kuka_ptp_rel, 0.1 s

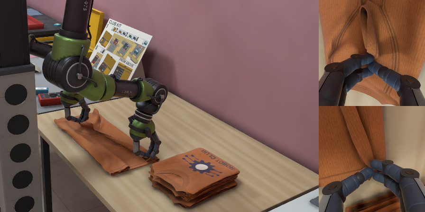R joints -8 -21 94 3 -96 8, 298 -187 28, 30 0 -96, 96 0 30, 0, tips 0 -5 142, 12 6 145, -12 7 145. L joints -23 -31 101 9 -91 22, 211 166 31, 29 1 -96, -96 0 -29, 0, tips 0 3 141, 12 -6 144, -12 -2 143. Torso joints 798. Base. Camera -461 -1243 770, 55 74 -39, 81 -58 6

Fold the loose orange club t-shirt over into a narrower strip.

R: PTP_REL {A1 0.05, A2 0.05, A3 -0.10, A4 0.13, A5 -0.32, A6 -0.05}
R: GRIP(12.5)
R: SET_thumb({thumb_x 0.0, thumb_y -3.3, thumb_z 0.2})
R: SET_index({index_x 0.0, index_y 3.2, index_z 0.2})
R: SET_middle({middle_x 0.0, middle_y 3.2, middle_z 0.2})
L: PTP_REL {A1 -0.34, A2 -0.01, A3 0.01, A4 0.21, A5 -0.29, A6 0.35}
L: GRIP(11.6)
L: SET_thumb({thumb_x 0.0, thumb_y 3.3, thumb_z 0.2})
L: SET_index({index_x 0.0, index_y -3.0, index_z 0.1})
L: SET_middle({middle_x 0.0, middle_y -2.2, middle_z 0.5})
